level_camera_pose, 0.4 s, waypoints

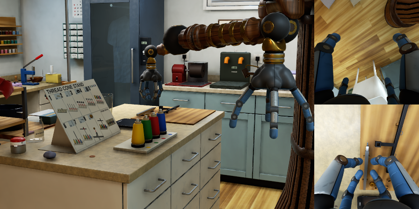R -36 421 2663, 0 100 0, 43 0 -90, 39, tips 0 -30 179, 30 0 179, 0 29 179, -30 0 179. L 335 278 1266, 0 100 0, 18 0 98, 195, tips 0 110 179, 110 0 179, 0 -110 179, -110 0 179. Base. Camera 1376, 0 17 99, 100 0 0
R491605916500600500543500410039t500500500i500500500m500500500r500500500 L584569566500600500518500598195t500500500i500500500m500500500r500500500 B500500500

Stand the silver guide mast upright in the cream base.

R491621916500600500542500409039 L584569567
